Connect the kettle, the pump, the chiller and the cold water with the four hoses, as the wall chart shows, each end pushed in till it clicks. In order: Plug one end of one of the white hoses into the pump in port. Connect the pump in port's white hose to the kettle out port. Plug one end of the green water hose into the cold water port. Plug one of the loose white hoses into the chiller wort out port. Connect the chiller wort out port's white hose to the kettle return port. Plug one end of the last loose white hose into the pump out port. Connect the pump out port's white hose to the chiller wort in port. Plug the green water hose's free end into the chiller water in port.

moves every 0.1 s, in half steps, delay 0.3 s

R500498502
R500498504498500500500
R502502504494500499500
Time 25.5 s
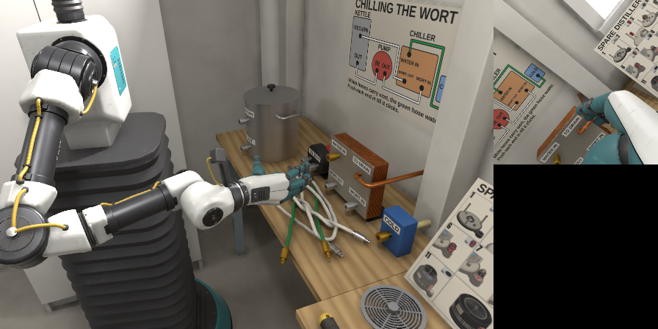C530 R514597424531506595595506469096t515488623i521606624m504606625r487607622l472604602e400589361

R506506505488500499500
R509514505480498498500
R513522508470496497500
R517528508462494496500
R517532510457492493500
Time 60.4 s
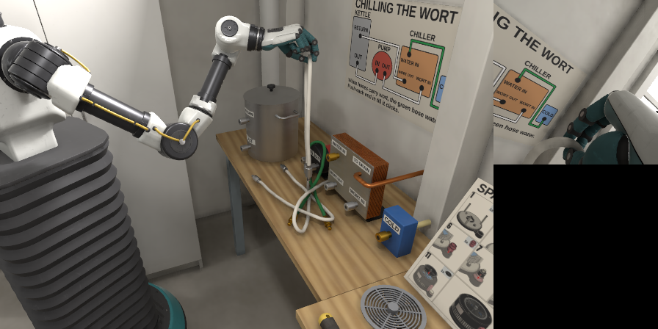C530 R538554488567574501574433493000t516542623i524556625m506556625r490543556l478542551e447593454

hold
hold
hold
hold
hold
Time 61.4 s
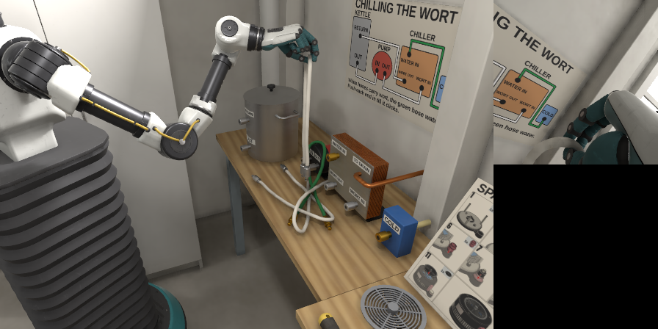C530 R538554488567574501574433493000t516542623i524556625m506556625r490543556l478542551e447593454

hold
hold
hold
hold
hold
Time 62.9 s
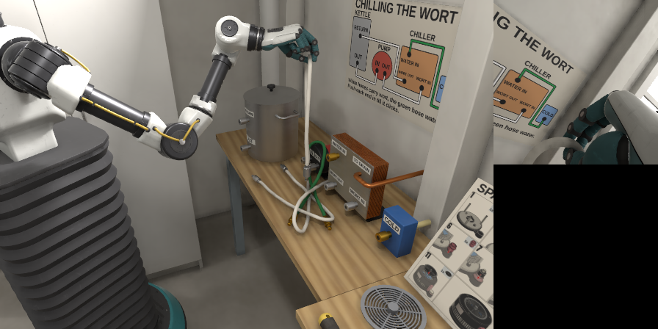C530 R538554488567574501574433493000t516542623i524556625m506556625r490543556l478542551e447593454

hold
hold
hold
hold
hold
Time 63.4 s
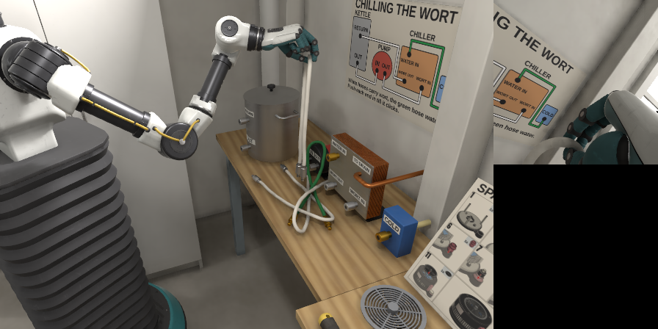C530 R538554488567574501574433493000t516542623i524556625m506556625r490543556l478542551e447593454

hold
hold
hold
hold
hold
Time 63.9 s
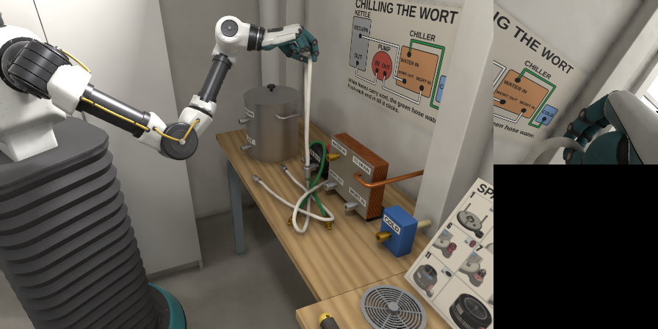C530 R538554488567574501574433493000t516542623i524556625m506556625r490543556l478542551e447593454

hold
hold
hold
hold
hold
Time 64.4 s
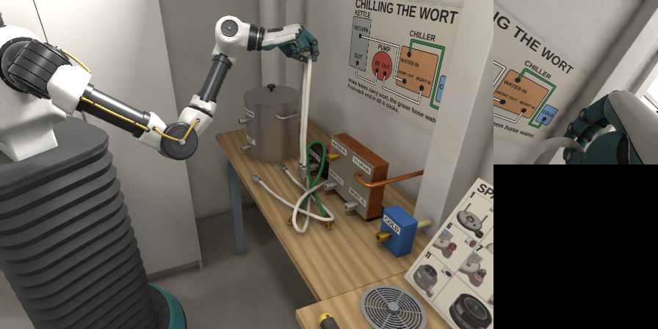C530 R538554488567574501574433493000t516542623i524556625m506556625r490543556l478542551e447593454

hold
hold
hold
hold
hold
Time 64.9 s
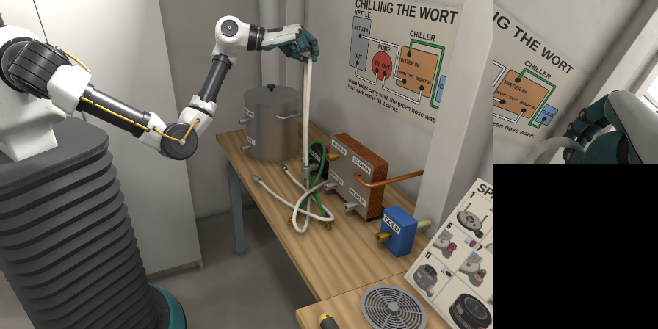C530 R538554488567574501574433493000t516542623i524556625m506556625r490543556l478542551e447593454

hold
hold
hold
hold
hold
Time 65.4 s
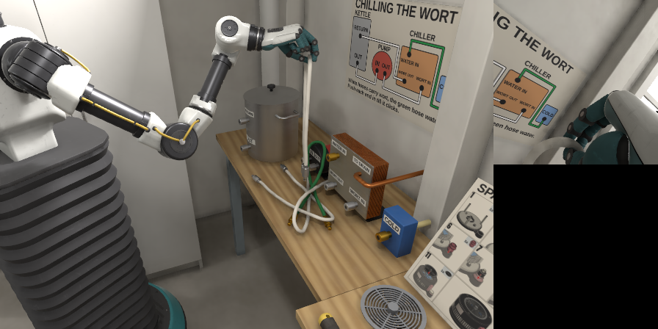C530 R538554488567574501574433493000t516542623i524556625m506556625r490543556l478542551e447593454

hold
hold
hold
hold
hold
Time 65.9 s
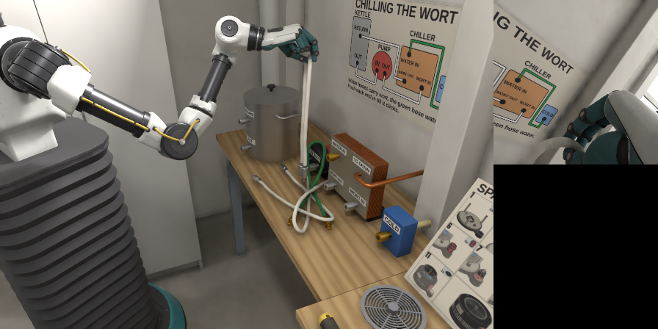C530 R538554488567574501574433493000t516542623i524556625m506556625r490543556l478542551e447593454

R495494502
R491496504
R486498508500498500500
R482500513498496499500
R476500519499496497500
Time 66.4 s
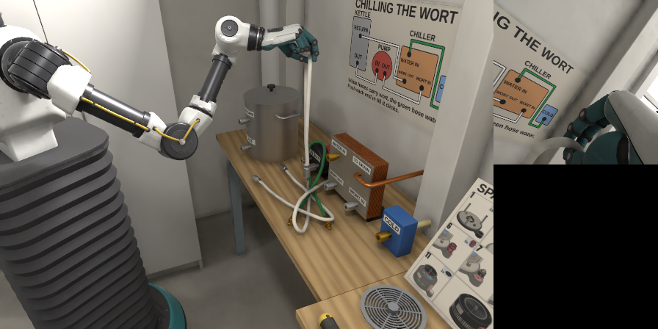C530 R538554488567574501574433493000t516542623i524556625m506556625r490543556l478542551e447593454

R471500523501494498500
R465502526501494498500
R460504530498494499500
R454506536499492497500
R450506541501490498500
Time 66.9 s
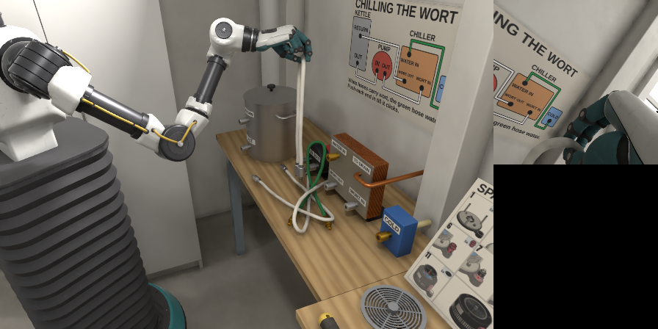C530 R533555493568573503574432496000t516542623i524556625m506556625r490543556l478542551e443597458

R446508543501490498500
R445508545499490497500
R445508545499490497500
R449506542501490498500
R453506538501492498500
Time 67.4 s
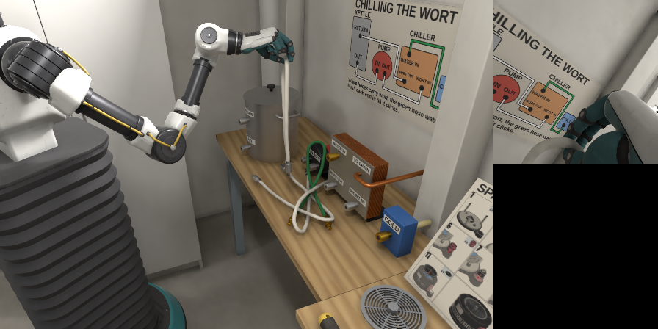C530 R520558505569572509572431502000t516542623i524556625m506556625r490543556l478542551e432603467

R458506534501492498500
R464504528500494500500
R470502525498494499500
R475500520
R481500514501496498500
